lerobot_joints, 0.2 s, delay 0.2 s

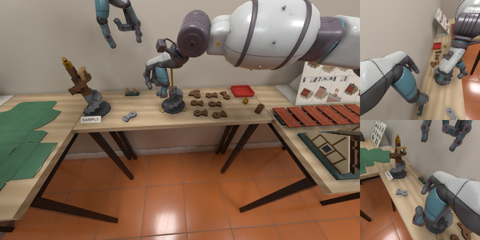R joints 134 39 -93 114 -98 51 -130, 684 69 140, -17 24 -95, 81 58 0, 27, tips 24 25 133, 25 91 135, 9 54 93. L joints 153 47 -103 88 126 -64 -15, 789 157 299, -13 -9 -99, -57 82 0, 51, tips 21 -9 153, 21 -107 154, 9 -54 92. Torso joints 284. Base. Camera 256 -5 433, 68 -4 -73, -6 -100 0
{"right_j1.pos": 134.0, "right_j2.pos": 39.1, "right_j3.pos": -92.7, "right_j4.pos": 114.0, "right_j5.pos": -98.2, "right_j6.pos": 51.5, "right_j7.pos": -129.6, "right_grip.pos": 22, "right_thumb_x.pos": 24.1, "right_thumb_y.pos": 25.4, "right_thumb_z.pos": 133.1, "right_index_x.pos": 24.6, "right_index_y.pos": 90.8, "right_index_z.pos": 135.3, "right_middle_x.pos": 8.7, "right_middle_y.pos": 53.9, "right_middle_z.pos": 92.6, "left_j1.pos": 153.0, "left_j2.pos": 47.4, "left_j3.pos": -102.7, "left_j4.pos": 88.4, "left_j5.pos": 125.6, "left_j6.pos": -64.1, "left_j7.pos": -14.8, "left_grip.pos": 43, "left_thumb_x.pos": 21.0, "left_thumb_y.pos": -8.9, "left_thumb_z.pos": 153.4, "left_index_x.pos": 21.1, "left_index_y.pos": -106.7, "left_index_z.pos": 154.3, "left_middle_x.pos": 8.6, "left_middle_y.pos": -54.3, "left_middle_z.pos": 92.5, "t1.pos": 284.3, "forward.pos": 0.0, "left.pos": 0.0, "turn_left.pos": 0.0}

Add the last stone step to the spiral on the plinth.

{"right_j1.pos": 128.1, "right_j2.pos": 29.8, "right_j3.pos": -94.3, "right_j4.pos": 106.7, "right_j5.pos": -102.2, "right_j6.pos": 46.7, "right_j7.pos": -133.4, "right_grip.pos": 23, "right_thumb_x.pos": 24.3, "right_thumb_y.pos": 24.9, "right_thumb_z.pos": 133.2, "right_index_x.pos": 24.3, "right_index_y.pos": 91.4, "right_index_z.pos": 135.2, "right_middle_x.pos": 8.8, "right_middle_y.pos": 53.9, "right_middle_z.pos": 92.4, "left_j1.pos": 153.0, "left_j2.pos": 46.9, "left_j3.pos": -102.4, "left_j4.pos": 87.7, "left_j5.pos": 125.6, "left_j6.pos": -64.5, "left_j7.pos": -14.8, "left_grip.pos": 43, "left_thumb_x.pos": 21.1, "left_thumb_y.pos": -8.7, "left_thumb_z.pos": 153.4, "left_index_x.pos": 21.1, "left_index_y.pos": -107.1, "left_index_z.pos": 154.4, "left_middle_x.pos": 8.7, "left_middle_y.pos": -54.3, "left_middle_z.pos": 92.6, "t1.pos": 284.2, "forward.pos": 0.0, "left.pos": 0.0, "turn_left.pos": 0.0}
